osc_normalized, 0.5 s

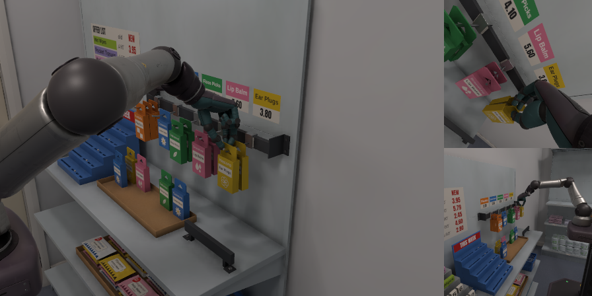R 592 -62 287, 10 -36 -93, 99 11 6, 8, tips 15 35 124, 23 58 125, 6 58 126, -10 40 64, -22 40 58. Base. Camera -1 -759 642, 60 71 -37, 77 -64 1

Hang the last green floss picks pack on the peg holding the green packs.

[-0.185, 0.151, 0.145, 0.021, -0.046, -0.016, 0.66, 0.000, -0.030, 0.000, 0.000, 0.026, 0.000, 0.000, 0.026, -0.001, 0.000, -0.002, 0.007, 0.003, -0.007, 0.008, 0.000, 0.000, 0.000]
